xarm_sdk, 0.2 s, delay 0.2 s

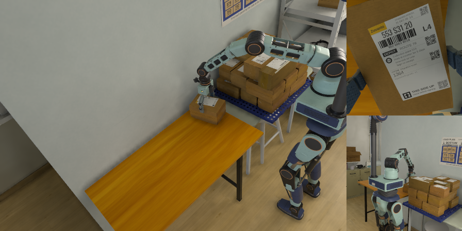R 614 261 831, 1 0 -100, 25 -97 0, 132. Base. Camera -329 1184 2027, 60 -41 -68, -67 -72 -16
arm.set_servo_cartesian([614.1, 260.6, 830.6, 179.9, -0.4, 14.4])
arm.set_gripper_position(815)
base.move(0.0, 0.0, 0.0)

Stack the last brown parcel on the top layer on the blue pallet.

arm.set_servo_cartesian([614.2, 260.8, 837.7, 180.0, -0.4, 14.4])
arm.set_gripper_position(779)
base.move(0.0, 0.1, 0.0)
